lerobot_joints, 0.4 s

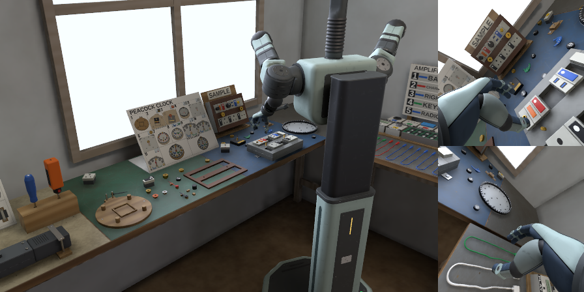R joints 135 43 -25 129 -23 31 -58, 380 -359 118, 1 0 -100, 100 0 1, 54, tips 13 6 104, 20 72 105, 6 73 105, -8 34 55. L joints 115 -8 34 119 56 27 54, 443 109 114, 2 -2 -100, -92 -40 -1, 54, tips 13 -6 105, 20 -72 105, 5 -72 105, -8 -34 55. Torso joints 816. Base. Camera -1175 841 800, 87 -28 -40, -31 -95 -2
{"right_j1.pos": 135.4, "right_j2.pos": 43.1, "right_j3.pos": -25.2, "right_j4.pos": 129.4, "right_j5.pos": -23.2, "right_j6.pos": 31.2, "right_j7.pos": -57.7, "right_grip.pos": 67, "right_thumb_x.pos": 12.8, "right_thumb_y.pos": 5.9, "right_thumb_z.pos": 104.0, "right_index_x.pos": 20.2, "right_index_y.pos": 72.0, "right_index_z.pos": 105.2, "right_middle_x.pos": 5.7, "right_middle_y.pos": 72.6, "right_middle_z.pos": 104.9, "right_ring_x.pos": -8.2, "right_ring_y.pos": 33.7, "right_ring_z.pos": 55.3, "left_j1.pos": 115.2, "left_j2.pos": -7.6, "left_j3.pos": 34.0, "left_j4.pos": 119.0, "left_j5.pos": 56.0, "left_j6.pos": 26.6, "left_j7.pos": 53.8, "left_grip.pos": 67, "left_thumb_x.pos": 12.8, "left_thumb_y.pos": -5.8, "left_thumb_z.pos": 104.5, "left_index_x.pos": 20.1, "left_index_y.pos": -72.0, "left_index_z.pos": 105.4, "left_middle_x.pos": 5.0, "left_middle_y.pos": -72.0, "left_middle_z.pos": 104.8, "left_ring_x.pos": -8.1, "left_ring_y.pos": -33.9, "left_ring_z.pos": 55.1, "t1.pos": 815.8, "forward.pos": 0.0, "left.pos": 0.0, "turn_left.pos": 0.0}

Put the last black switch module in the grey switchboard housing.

{"right_j1.pos": 135.1, "right_j2.pos": 42.8, "right_j3.pos": -24.6, "right_j4.pos": 129.3, "right_j5.pos": -22.7, "right_j6.pos": 31.4, "right_j7.pos": -57.1, "right_grip.pos": 67, "right_thumb_x.pos": 13.0, "right_thumb_y.pos": 6.0, "right_thumb_z.pos": 104.0, "right_index_x.pos": 20.1, "right_index_y.pos": 72.6, "right_index_z.pos": 105.1, "right_middle_x.pos": 5.7, "right_middle_y.pos": 72.5, "right_middle_z.pos": 104.9, "right_ring_x.pos": -8.3, "right_ring_y.pos": 33.7, "right_ring_z.pos": 55.4, "left_j1.pos": 115.0, "left_j2.pos": -7.2, "left_j3.pos": 33.7, "left_j4.pos": 118.7, "left_j5.pos": 55.5, "left_j6.pos": 26.7, "left_j7.pos": 53.2, "left_grip.pos": 66, "left_thumb_x.pos": 12.5, "left_thumb_y.pos": -5.4, "left_thumb_z.pos": 104.5, "left_index_x.pos": 20.1, "left_index_y.pos": -71.9, "left_index_z.pos": 105.4, "left_middle_x.pos": 4.9, "left_middle_y.pos": -72.2, "left_middle_z.pos": 104.8, "left_ring_x.pos": -8.1, "left_ring_y.pos": -33.8, "left_ring_z.pos": 54.6, "t1.pos": 815.8, "forward.pos": 3.3, "left.pos": 2.1, "turn_left.pos": 0.8}
